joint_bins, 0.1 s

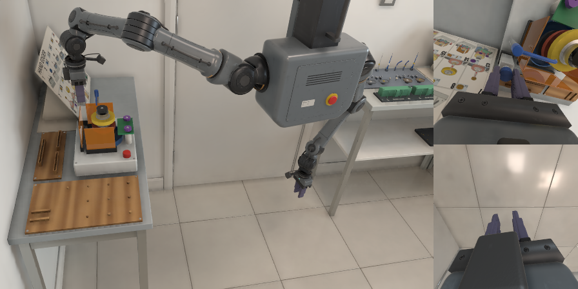R joints 26 34 -112 67 -14 -26 -156, 169 -269 343, 0 0 -100, -100 0 0, 30. L joints -11 119 -16 74 -71 35 165, 338 718 976, 0 0 -100, -100 7 0, 27. Torso joints 312. Base. Camera -1006 815 1777, 71 -35 -61, -39 -92 8

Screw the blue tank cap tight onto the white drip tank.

128 128 128 128 128 128 128 81 127 127 129 128 129 127 128 1 128 128 128 128
